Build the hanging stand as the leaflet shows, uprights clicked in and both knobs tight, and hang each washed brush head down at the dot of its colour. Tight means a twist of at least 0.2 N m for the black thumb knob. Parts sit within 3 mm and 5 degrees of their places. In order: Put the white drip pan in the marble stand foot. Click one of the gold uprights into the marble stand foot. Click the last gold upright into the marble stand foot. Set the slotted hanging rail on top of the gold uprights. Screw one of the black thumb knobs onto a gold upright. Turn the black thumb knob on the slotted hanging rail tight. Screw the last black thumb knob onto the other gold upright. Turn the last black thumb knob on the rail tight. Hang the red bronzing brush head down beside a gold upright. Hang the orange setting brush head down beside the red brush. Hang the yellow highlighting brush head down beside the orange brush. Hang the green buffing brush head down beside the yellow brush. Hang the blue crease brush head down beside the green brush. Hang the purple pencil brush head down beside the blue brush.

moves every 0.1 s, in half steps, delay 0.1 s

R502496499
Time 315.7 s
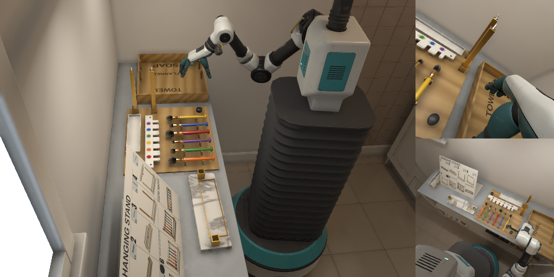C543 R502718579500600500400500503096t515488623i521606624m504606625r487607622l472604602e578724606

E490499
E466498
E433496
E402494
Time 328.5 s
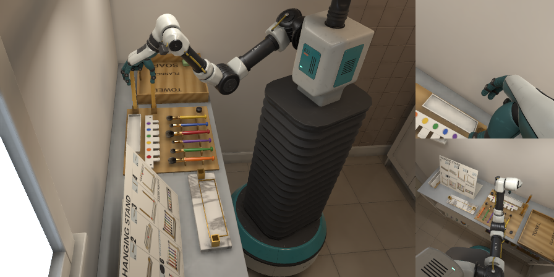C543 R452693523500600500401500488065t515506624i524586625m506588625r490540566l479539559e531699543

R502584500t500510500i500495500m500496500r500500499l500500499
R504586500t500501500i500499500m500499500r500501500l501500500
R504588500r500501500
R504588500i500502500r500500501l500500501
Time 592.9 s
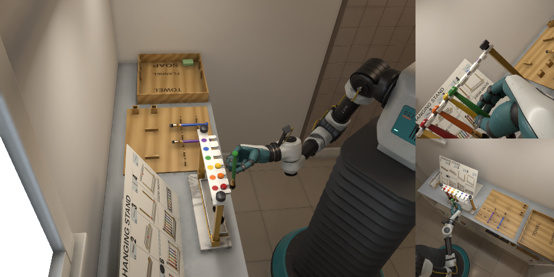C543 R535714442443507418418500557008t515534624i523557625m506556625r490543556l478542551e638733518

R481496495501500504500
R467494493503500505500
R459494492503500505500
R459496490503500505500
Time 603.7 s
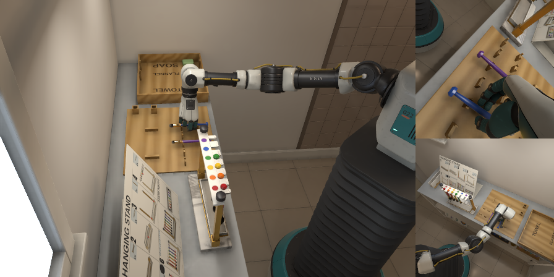C543 R498749534490595529511530405013t515533624i524562625m506560625r490541566l479539559e574686527

Rt500504500i500496500m500495500
Rt500504500i500496500m500498500r500499500
Rt500499500i500496500m500501500
Ri500495500
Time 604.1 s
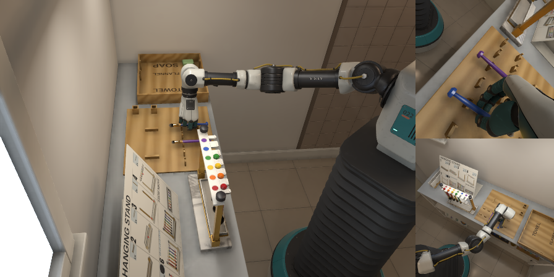C543 R498749534490595529511530405009t515534625i524558626m506559626r490540566l479539559e574686527

Rt500505499i500499500m500496499
Rt501510497i499497498m500494498r500501498l500500498
R507494498t501514496i498496497m500493497r500500497
R507486498i499495498r500500497l501500497
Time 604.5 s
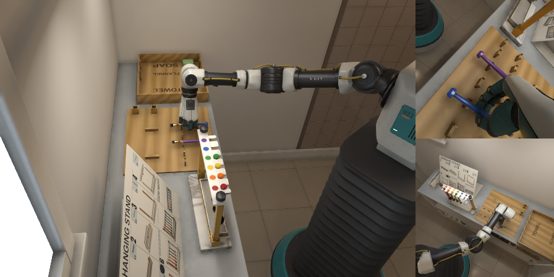C543 R498749534490595529511530405007t515535624i524557625m506558625r490540564l479539558e574686527

R507474498r500500497
R505450497r500500497l501500498
R506430493504504501500r500500497l500500498
R507424481512518501500
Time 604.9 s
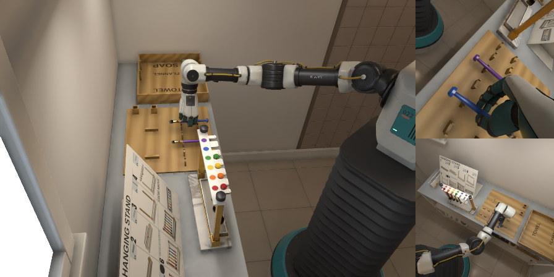C543 R498740534490595530510531406007t515535624i524557625m507557625r490540561l479539555e576682533

R510432463520532502500r500500497l500500498
R513448448527544506500
R513464439530552511500r500501498l500501498
R515474440529556515500
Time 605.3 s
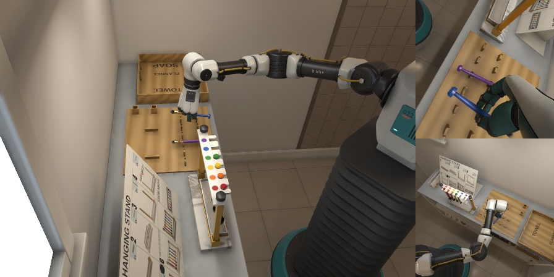C543 R500729524499587550481549415007t515535624i524557625m507557625r491540558l479540553e580677541

R521478441525558522500
R525480443521558529500r499501499l500501499
R531480442514558537500
R535482441508558544500
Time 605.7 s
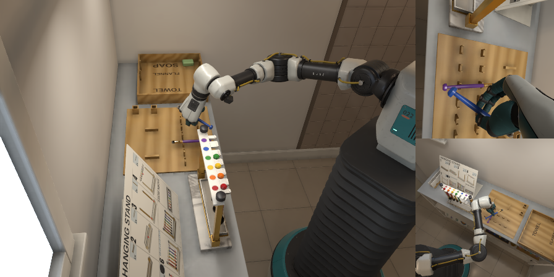C543 R505725512506578562438551441007t515535624i524557625m507557625r490541557l478541552e582681541

R538484446501556548500r500501499l500501499
R540488449492552550500
R540488453486546550500
R540490455478540548500
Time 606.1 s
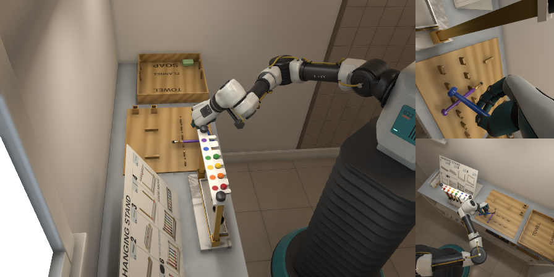C543 R513722501499582557406520470007t515535624i524557625m507557625r490542556l478542551e586686543

R541490460474534547500
R541492460468532545500
R541494458462528545500
R541494458456526546500
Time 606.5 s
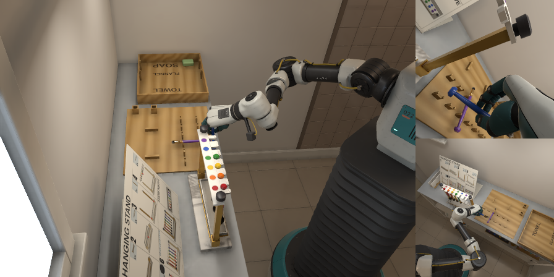C543 R521721491480590538402481494007t515535624i524557625m507557625r490542556l478542551e593692545

R543494458448524545500
R542496454439522545500
R541498451434520543500
R537498450430516540500
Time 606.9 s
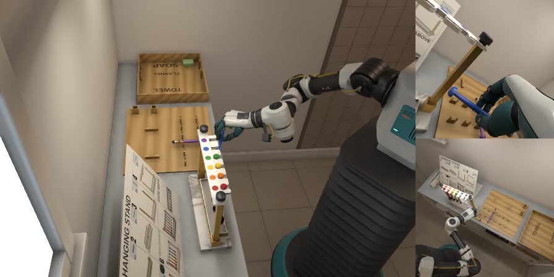C543 R529720481453588503415454525007t515535624i524557625m507557625r490542556l478542551e611712541

R533496451427512535500
R527498449424510532500
R521498448423508530500
R518496445422506526500
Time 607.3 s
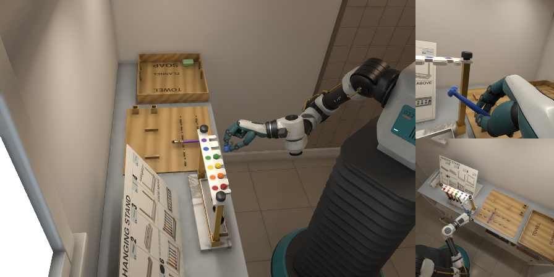C543 R534718469432563464430458558007t515535624i524557625m507557625r490542556l478542551e632726531

R512494443423506524500
R505490439421504523500
R499488437424502520500
R496488447439500516500
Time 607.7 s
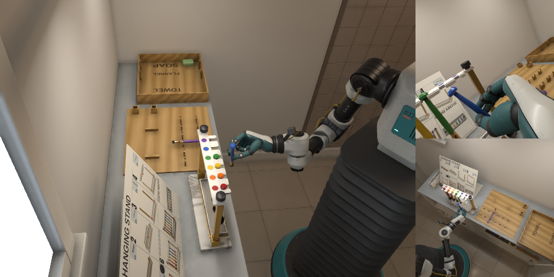C543 R536715456422523441438487577007t515535624i524557625m507557625r490542556l478542551e643734515

R494492463457500511500
R495494480476500506500
hold
Rt500512496i499496498m499493497r500501499
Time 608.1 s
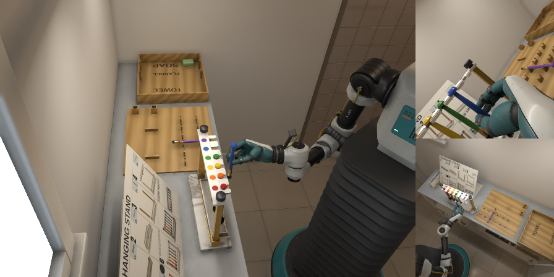C543 R535714451421506439439500579007t515535624i524557625m507557625r490542556l478542551e644735509

R502498499
hold
R495498496
R484496498502500501500
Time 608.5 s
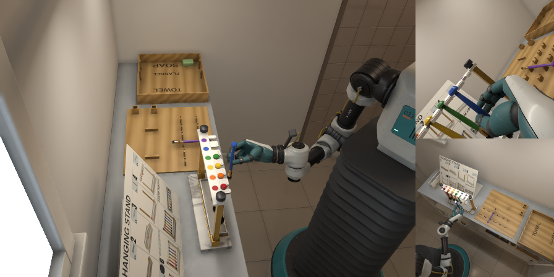C543 R534714451421506438438500579007t515535624i524558625m506557625r490543556l478542551e643735509

R470496496
R459496492502500501500
R457496490502500501500
R461496491
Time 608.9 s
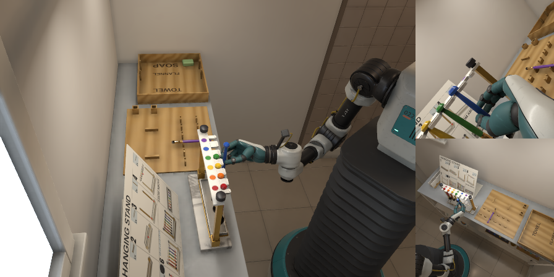C543 R526713450421506438438498579007t515535624i524558625m506557625r490543556l478542551e635735508

R467496493
R473498494
R483500495
R491500495
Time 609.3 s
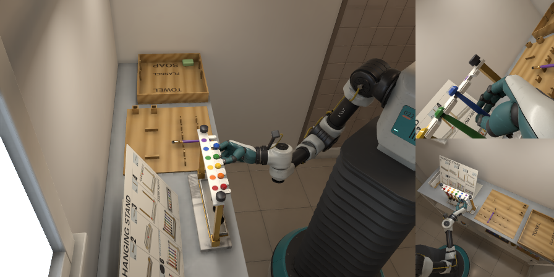C543 R520714448421506438438498579007t515535624i524558625m506557625r490543556l478542551e629735507

R497500497
R499504498
R501504498i499497499
R502502501
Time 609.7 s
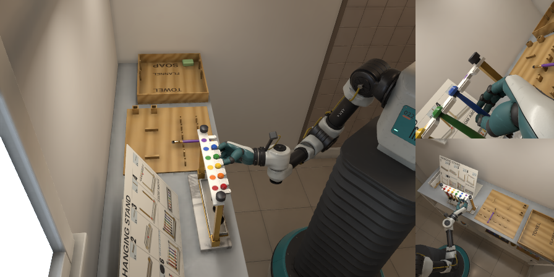C543 R519715448421506438438498579007t515535624i524558625m506557625r490543556l478542551e629735507

hold
R502500499
hold
hold
R501498498
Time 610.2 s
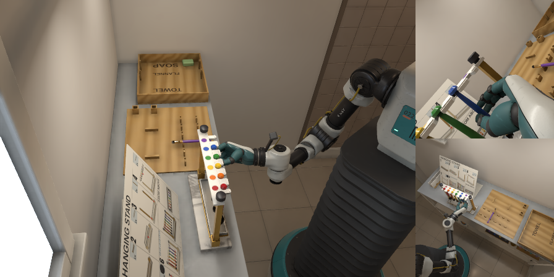C543 R519715448421506438438498579007t515536624i523558625m506557625r490543556l478542551e629735507

hold
R501496498502500501500
hold
R501498498503500503500
R501500498503500503500
hold
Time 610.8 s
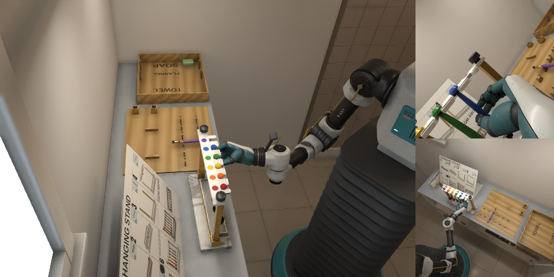C543 R519715448421506439438496579007t515536624i523558625m506557625r490543556l478542551e628735507

R502502501t499511497i500496499
hold
R501500498
hold
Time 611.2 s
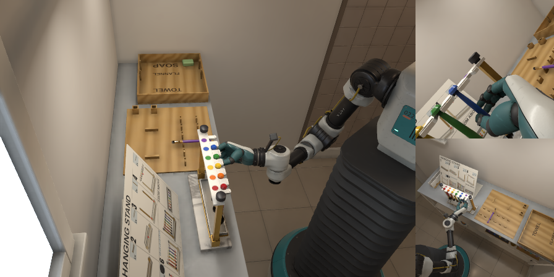C543 R519715448421506439438495579007t516536624i524558625m506557625r490543556l478542551e628735508

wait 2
Rt498508497i499497499m500494497
Rt499503499i500499500m500498499
Rt500499500i500501500m500501500
Rt500497500i500503500m500503500
Rt500495500i500505500m500505500
Rt500493500i500507500m500507500r500498504l500498504
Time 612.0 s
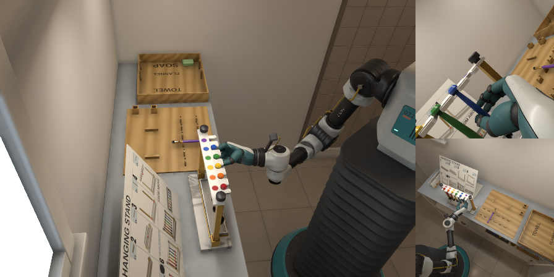C543 R519716448421507439438496579012t516533624i524561625m506560625r490543556l478542551e629735508

Rt500495500i500504500m500505500r500499503l500499503
Rr500498507l501498506
Rr500499504l500500503
Rl500500503
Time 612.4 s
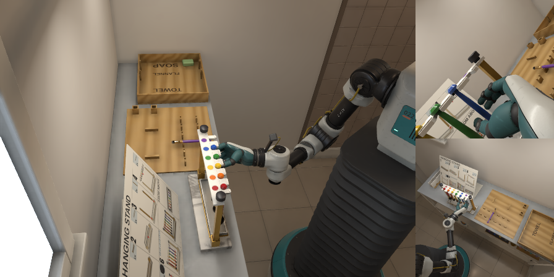C543 R519716448421507439438496579023t515528624i524566625m506566625r490541561l478540556e629735507

Rr500500502l500500502
Rr500500502
Rr500500502
Rr500500502l500500501
hold
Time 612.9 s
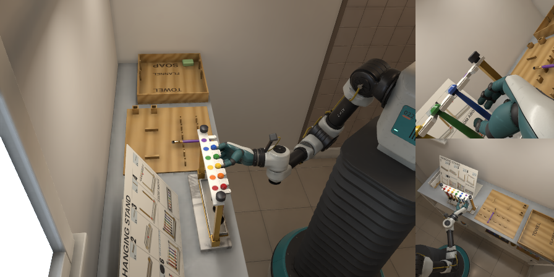C543 R519715448421507439438496579023t515528624i524566625m506566625r490540565l478540559e629735507

R501498498
R499498498l501499501
hold
R501498498502500501500
hold
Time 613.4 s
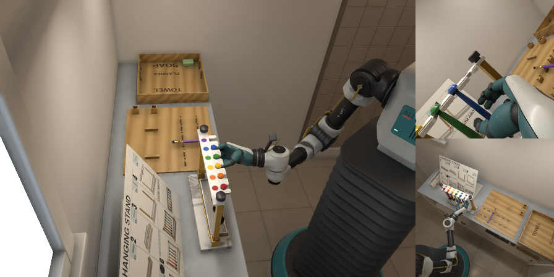C543 R519716448421507439438495579023t515528624i524566625m506566625r490540566l479539560e628735507

hold
R512496503
R524496509
R543496516
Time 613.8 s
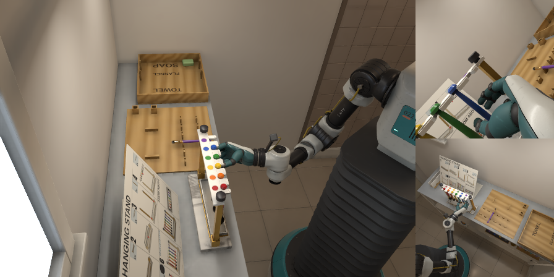C543 R521716449421507439438495579023t515528624i524566625m506566625r490540566l479539560e630735509

R556496524502500501500t500499500i500501500m500501500
R559496533513504498500
R555498541529508492500
R545502548548512485500
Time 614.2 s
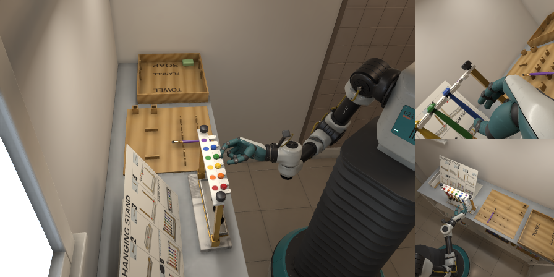C543 R533716457420516442440488579025t515527624i524566625m506566625r490540566l479539560e640733516

R529506550564514479500
R513508549572512473500
R499508548574508467500
R483508545571504462500
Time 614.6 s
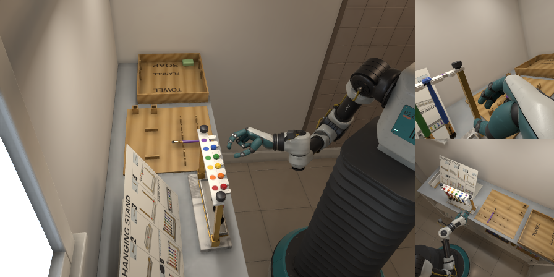C543 R537719469424555467441461571025t515527624i524567625m506567625r490540566l479539560e640732520

R473508542568500457500
R466508540565494454500
R458508538564488452500
R452508536558482448500
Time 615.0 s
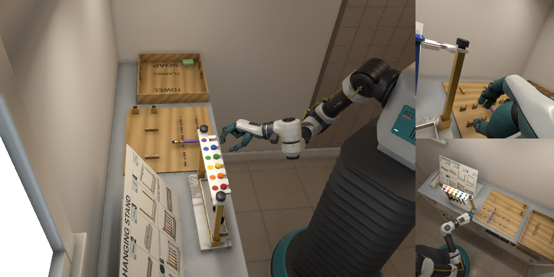C543 R530723480449586499423454545025t515527624i524567625m506567625r490540566l479539560e620726526

R450508536553474446500
R449508533548466447500
R449508531542460448500
R448508529536454448500
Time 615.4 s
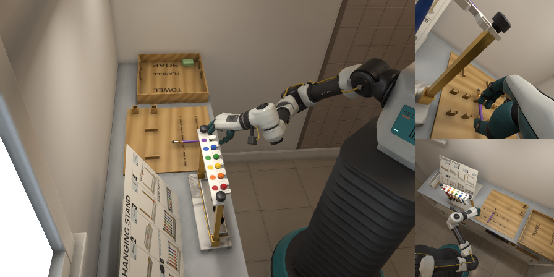C543 R520726489482595525403479511025t515527624i524567625m506567625r490540566l479539560e598705539

R451510526529450448500
R457512521522446452500
R460510518516442457500
R464508517511440462500
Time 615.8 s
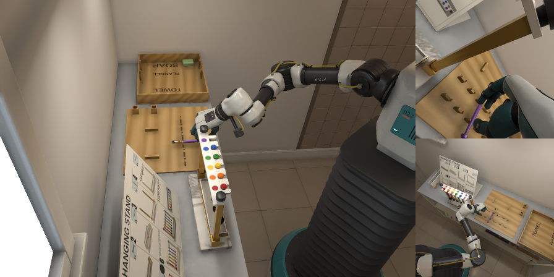C543 R511729496503591541406517470025t515527624i524567625m506567625r490540566l479539560e587689542

R468510516508436465500
R472510519503432468500
R478510519498428470500
R484508520494424476500
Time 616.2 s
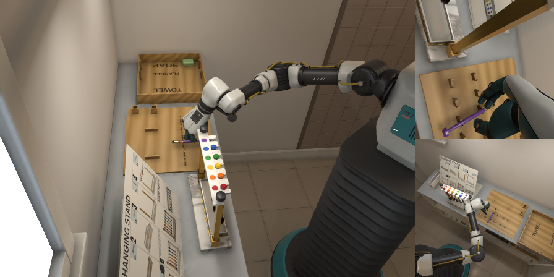C543 R504732500505589546439539431025t515527624i524567625m506567625r490540566l479539560e583688538

R490508520490424478500
R495508519487424482500
R502508515481426486500
R505506512482440491500
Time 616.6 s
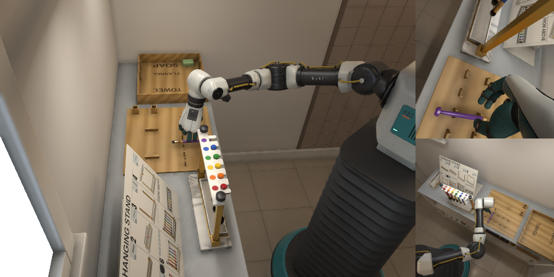C543 R502735504494593536492535407025t515527624i524567625m506567625r490540566l479539560e579687535

R505500510489460495500
R507500504495478496500
hold
hold
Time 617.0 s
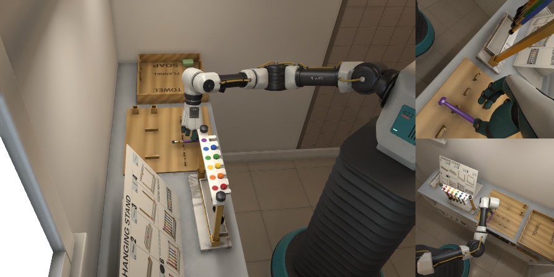C543 R502736505490595528512529405025t515527624i524567625m506567625r490540566l479539560e578687533

R502496501499500502500
hold
R504498501500500500500
R503508503
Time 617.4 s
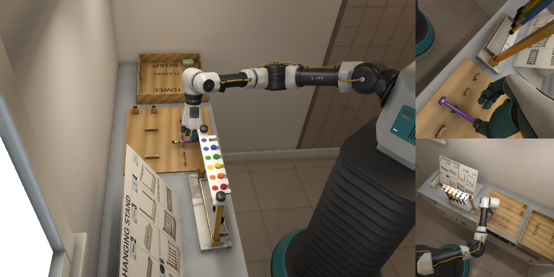C543 R502736505490595528512529405025t515527624i524567625m506567625r490540566l479539560e578686533

R502520507
R501534513
R501544517
R501542513
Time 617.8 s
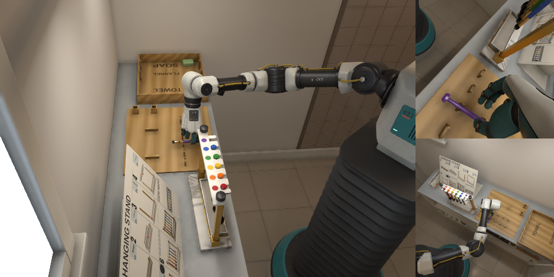C543 R502743508490595528512529405025t515527624i524567625m506567625r490540566l479539560e579690531

R502530509
R500518506
R503510505
hold
